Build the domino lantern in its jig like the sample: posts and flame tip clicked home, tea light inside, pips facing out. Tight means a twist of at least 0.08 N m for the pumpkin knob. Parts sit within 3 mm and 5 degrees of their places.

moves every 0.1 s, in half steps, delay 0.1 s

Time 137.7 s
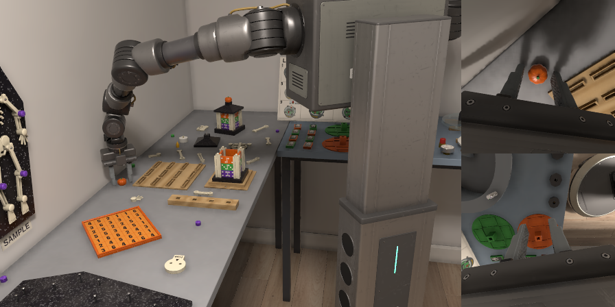C522 R638625661500600500495500400034e690529643 L397668600496600509591500541045e428558556

L500502500500500500460
L500500500500500500466
hold
hold
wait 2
L503490499
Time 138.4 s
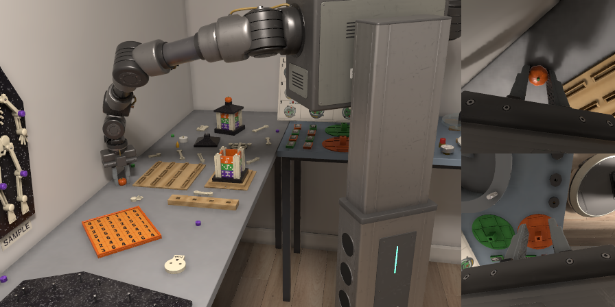C522 R638625661500600500495500400034e690529643 L397669600496600509591500541029e429559556

L505476498
L508454497
L510436498
L512422497e484444468
L519414498500502500500
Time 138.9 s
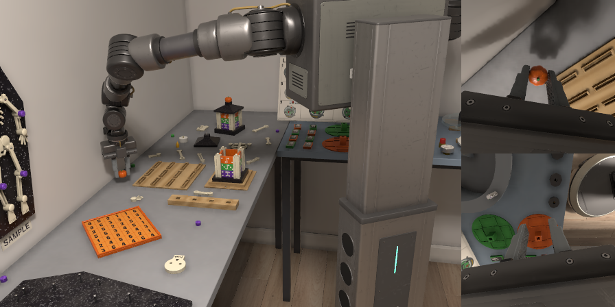C522 R638625661500600500495500400034e690529643 L399659600496599509591500541029e426553552

L540412504500508500500
L567414508498514499500
L601420511498520499500
L627426513498524499500
L642434515500526500500
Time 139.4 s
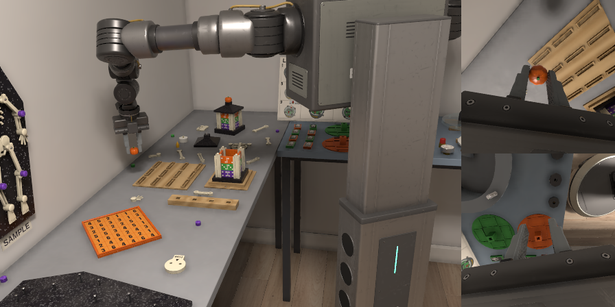C522 R638625661500600500495500400034e689529643 L414638601496599509595500532029e423541542

Re500498500 L646444515500528500500e503474517
L638454513498526499500
L627462513499524497500
L593472510499518497500
L562482505499512497500
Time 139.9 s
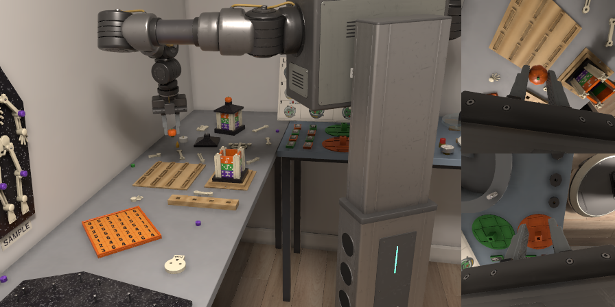C522 R638625661499600500495500400034e689529644 L447626605498599510599501511029e424535546

L531492504
hold
hold
hold
hold
B503500504
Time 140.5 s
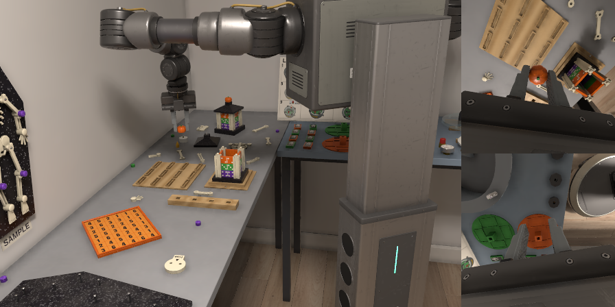C522 R638625661500600500495500400034e689529644 L452624605499600510600500507029e425534549

B513500515
B526501532
R494502508 L496504505 B538502548
B548502559
R490502506 L492506503 B554503564
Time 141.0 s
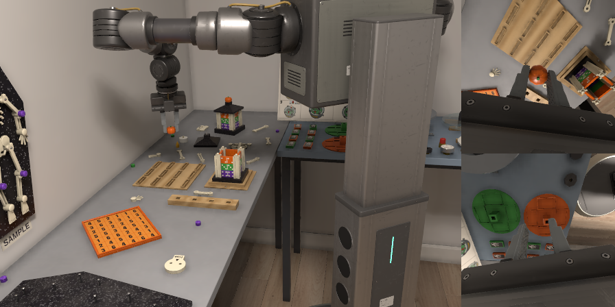C522 R619625678499600500506500400034e676529662 L442624601498599510598500519029e421534544

L496502498 B556503569
B555504569
B550503561
B541502549
R504498497 L503498499 B530501535
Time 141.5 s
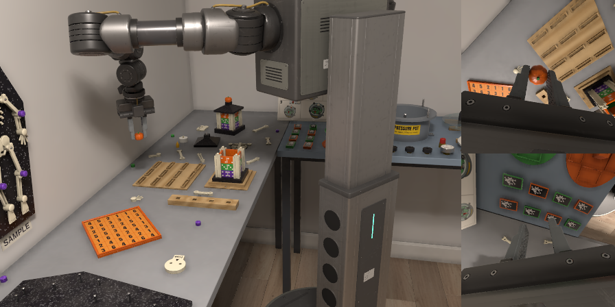C522 R571625709500600500530500405034e629529707 L417625592496600509591500541029e411535530

B517501521
R509498495 L507494499 B504500509
R512496494 L508494497 B499500512
B499500524
R498498499 L499500497 B500500538
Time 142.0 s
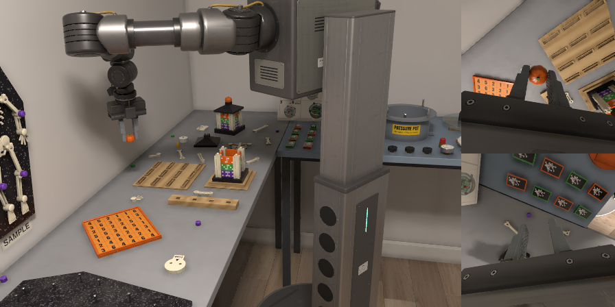C522 R558625713499600500537500407034e613529718 L413624586495600509588500548029e409534525

B500500549
R491502500 L495504497 B500500560
B500500568
R502498496 L503498495 B500500572
B500500575
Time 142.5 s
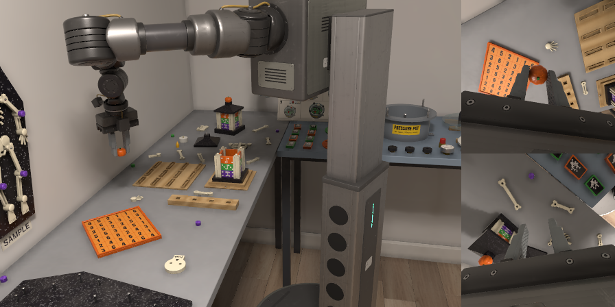C522 R527625709500600500556500417034e584529724 L412624553494600507576500565029e421535496

B500500576
R497500501 B500500576
L500500500 B500500573
R501498498 B500500566
B500500560
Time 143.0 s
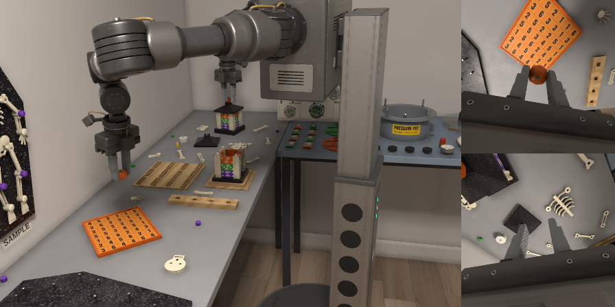C522 R490625693500600500576500435034e540529724 L422624512492600505555500584029e447535459

R504500502 B500500551
B500500538
L498500504 B500500526
R503500504 B500500513
R505500504 L499498506
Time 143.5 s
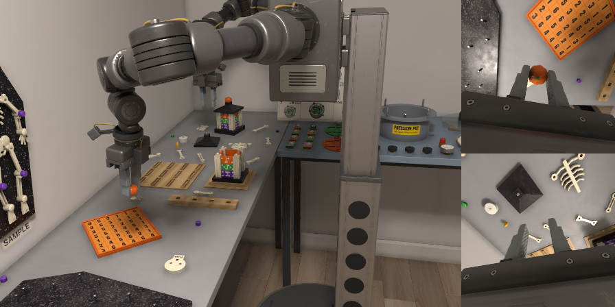C522 R472625680500600500585500448034e514529717 L433624491491600504542500591029e468535440

L500498504
hold
hold
hold
R488512501500500500494
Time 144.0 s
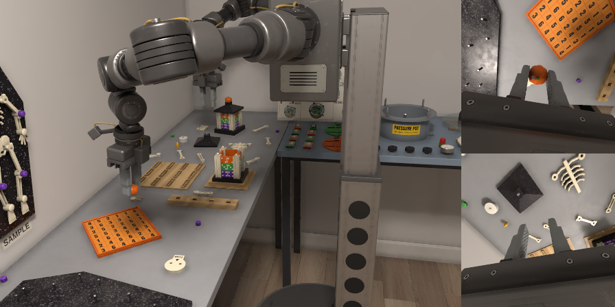C522 R473625681500600500585500448034e513529717 L433624491491600504541500591029e468535440

R471528504500502500500
R445554509500504500500
R421576513500504500500
R401594516502504501500
R392602517502506501500
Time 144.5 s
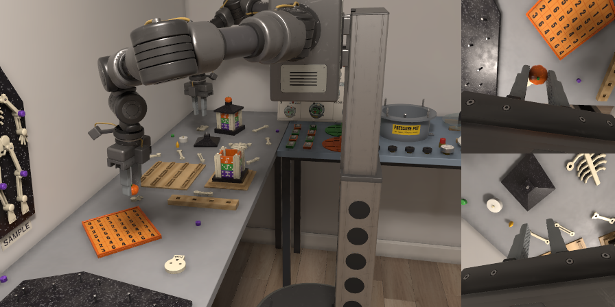C522 R461637683500600499584499446028e506535713 L433624491491600504541500591029e468535440

R393602515502506501500e423572420
R404592514501506503500e431566418
R429568510
R454542507501502503500
R479520503
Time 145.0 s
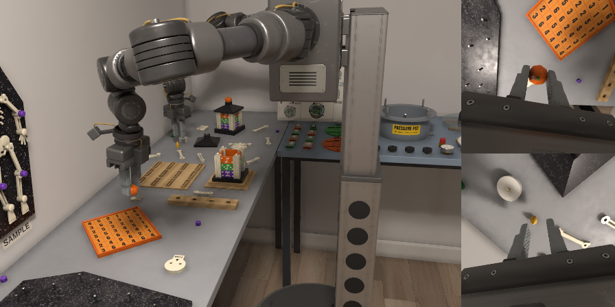C522 R439658686500600500582500442028e489552695 L433624491491600504541500591029e468535440

hold
hold
hold
R497508501
R497516501
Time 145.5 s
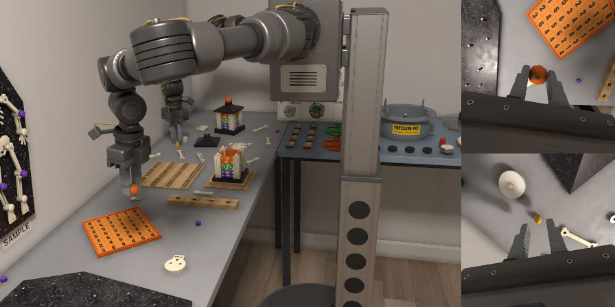C522 R437660686500600500582500442028e487554692 L433624491491600504542500591029e468535440

R499528502
R499534502
R502534501
R500524500
R500516500
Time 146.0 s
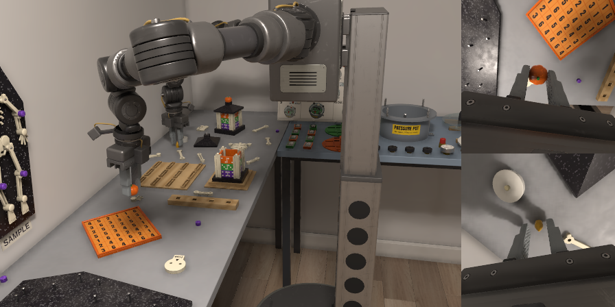C522 R437667686500600500582500442028e486559689 L433624491491600504541500591029e468535440

R500510500500500500472
hold
R500502500
hold
hold
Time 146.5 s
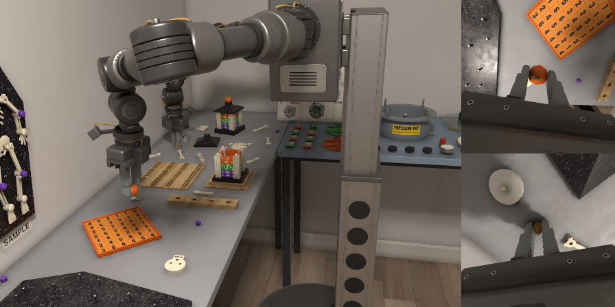C522 R437669686500600500582500442013e486561688 L433624491491600504541500591029e468535440

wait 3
R500476500
R500450500
R499434502
R504442502
R506464514
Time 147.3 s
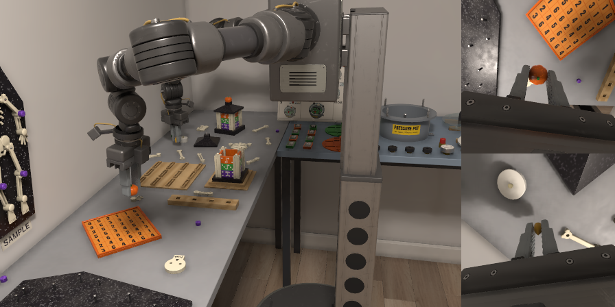C522 R436661686500600500582500442013e487556691 L433624491491600504541500591029e468535440

R509486531
R518502560
R521506577
R521516572
R514522549
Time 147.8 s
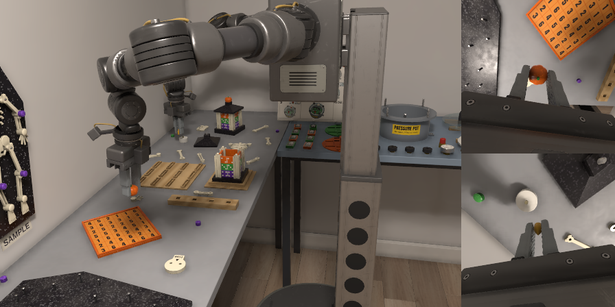C522 R440657697500600500582500442013e491553697 L433624491491600504542500591029e468535440

R507518526
R502506510
hold
hold
hold
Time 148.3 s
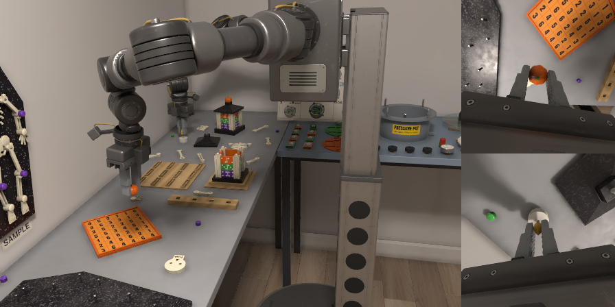C522 R441660703500600500582500442013e492555698 L433624491491600504541500591029e468535440

R500502500
R500506500
R501510498
R501512498
R500510500
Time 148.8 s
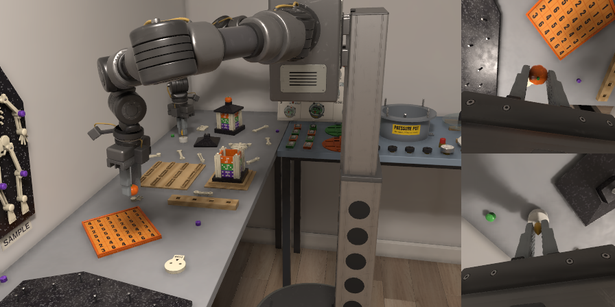C522 R441661703500600500582500442013e492556698 L433624491491600504541500591029e468535440

R500508500
R500508500
R500510500
R500514500
R500520500
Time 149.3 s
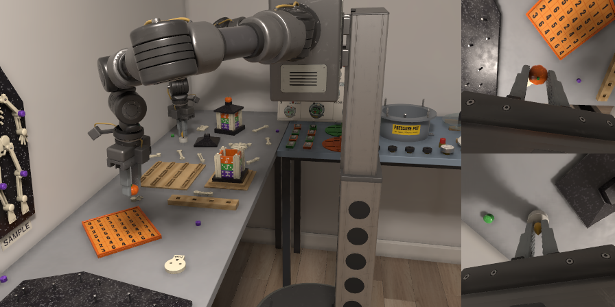C522 R441663703500600500581500442013e492557697 L433624491491599504542500591029e468535440

R501524498
R500522500
hold
hold
hold
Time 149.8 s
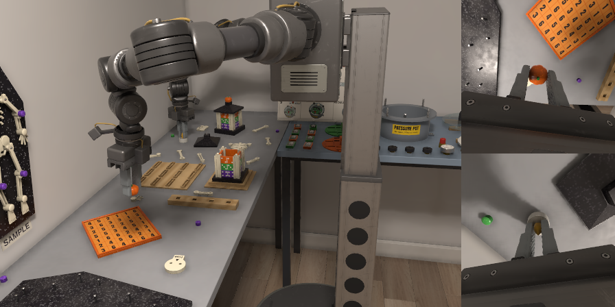C522 R441664703500600500581500442013e492559696 L433624491491599504542500591029e468535440

hold
R500512500
R500506500
R500502500
R500498500
